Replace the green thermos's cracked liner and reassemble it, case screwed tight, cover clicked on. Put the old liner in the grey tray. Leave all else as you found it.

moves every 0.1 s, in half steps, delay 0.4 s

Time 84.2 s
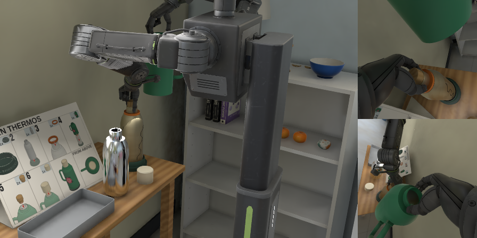C521 R485582696500600500407500463045t513509605i520567605m505566605r491535547l482535543e571558736 L462648671500600500537500407035t513485604i520438605m506437605r492466554l482467548e438572589

L498398482t502470490i498515496m500515494r500500498l500500498e502426473
L494386475500498500500i498515496r500500498e506416466
L492376467m500515495r500499498l500499499e507416451
L491368461500498500500l500499499e514412445
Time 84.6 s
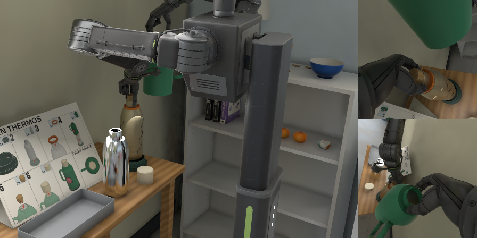C521 R485582696500600500407500463045t513509605i520567605m505566605r491535547l482535543e571558736 L462640671500600500537500407035t513485604i520438605m505437605r492467551l482467546e438566587

L490364457500498500500e516418435
L489366451500496500500e519426430
L484370442500496500500e520434419
L481382426500494500500r500499499l500499499e521448407
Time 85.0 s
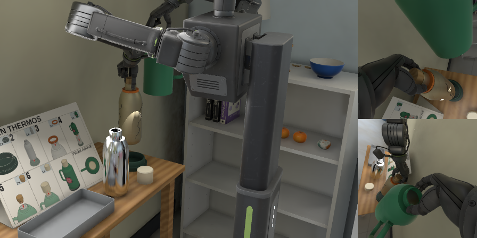C521 R485582696500600500407500463045t513509605i520567605m505566605r491535547l482535543e571558736 L461622668500600500538500408034t513485604i520438605m505437605r492466549l482467544e439553581

L475394409500494500500e522464392
L469414392498492499500e523484380
L464434381498492499500e525500371
L462456371498490499500r499499500e528518366
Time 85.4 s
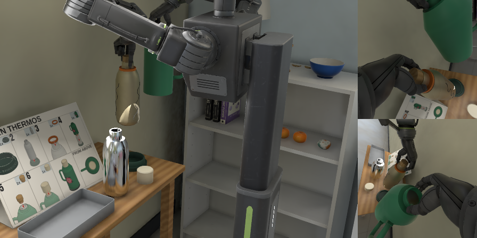C521 R485582696500600500407500463045t513509605i520567605m505566605r491535547l482535543e571558736 L459603662500600500540500408034t513485604i520438605m505437605r492466548l482466543e441540569

L461474367500490500500e534534363
L460486365500490500500e540550365
L460494364498490500500e550558369
L460498364498488500500e559564375
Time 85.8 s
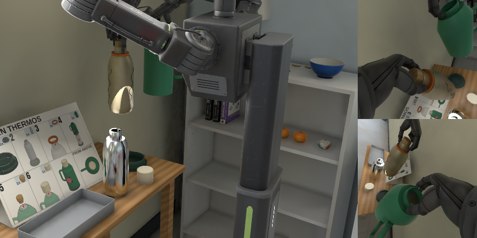C521 R485582696500600499407500463045t513509605i520567605m505566605r491535547l482535543e571559736 L454585644500600500544500410034t513485604i520438605m505437605r492465547l482465542e445536549

L460502364498488499500
L460510365498488499500
L461524367498490499500
L462542373498490500500
